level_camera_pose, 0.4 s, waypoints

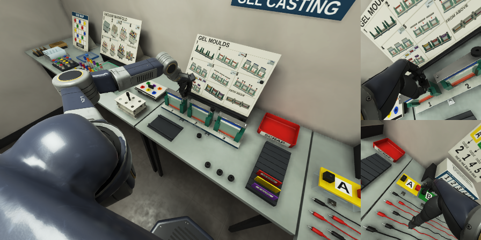R 540 414 40, 0 100 0, 60 0 80, 96, tips 15 -12 123, 21 106 124, 4 106 125, -13 107 122, -28 104 102. L 26 476 602, 1 100 0, -58 0 -81, 17, tips 14 -28 124, 23 -59 126, 6 -60 125, -10 -43 56, -22 -42 51. Base. Head 37 49. Camera 617, 0 75 66, 100 0 0
R635603260500600500560500580096t500500500i500500500m500500500r500500500l500500500 L507619401501600500442500419017t500500500i500500500m500500500r500500500l500500500 B500500500 E500500

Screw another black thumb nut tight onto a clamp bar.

L507619400501600500441500419002t503485496i498510497m500504499r500501500
